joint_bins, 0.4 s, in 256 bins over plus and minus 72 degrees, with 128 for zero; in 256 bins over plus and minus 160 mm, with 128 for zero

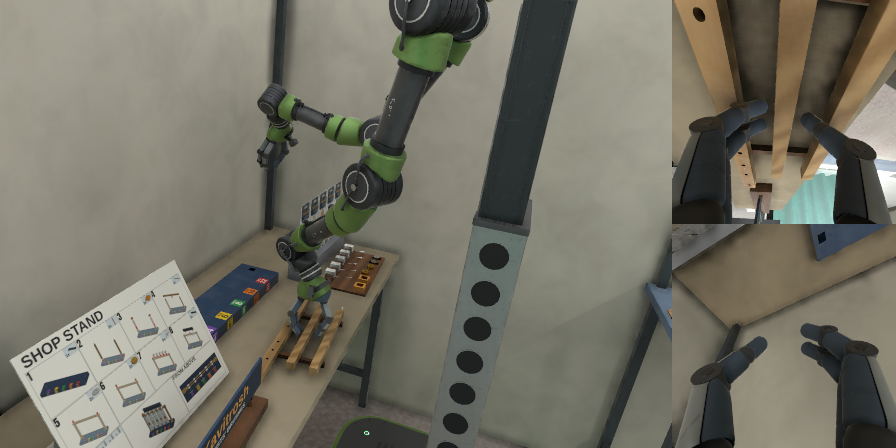R joints -3 23 81 -41 -103 -74, 639 -271 354, 24 -3 -97, 30 95 4, 37, tips 0 -27 145, 12 26 147, -12 26 147. L joints -27 8 45 13 -92 34, 304 109 32, -3 21 -98, -99 -13 1, 36, tips 0 27 146, 12 -26 146, -12 -26 146. Torso joints 834. Base. Camera -117 1211 794, 30 -88 -36, -93 -36 10

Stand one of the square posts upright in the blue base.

128 128 128 128 128 128 75 128 128 128 128 128 128 128 128 128 128 128 128 128 128 128 38 128 118 128 128 138 128 128 138 128 128 128 128 128
